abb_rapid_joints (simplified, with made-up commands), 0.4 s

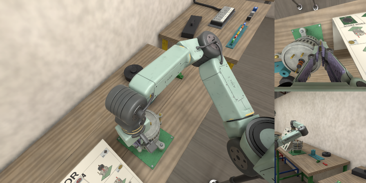R joints 22 115 -64 117 -56 99 -79, 481 257 181, 0 -1 -100, -4 100 -1, 6. Torso joints 617. Base. Camera 311 326 700, 53 -31 -79, -61 -79 -10
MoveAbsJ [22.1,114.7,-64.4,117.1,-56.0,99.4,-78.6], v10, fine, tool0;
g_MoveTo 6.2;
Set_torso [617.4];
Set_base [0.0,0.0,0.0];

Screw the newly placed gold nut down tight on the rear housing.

MoveAbsJ [22.0,114.6,-64.3,117.4,-56.3,99.4,-50.2], v10, fine, tool0;
g_MoveTo 16.4;
Set_base [0.0,-0.2,0.0];
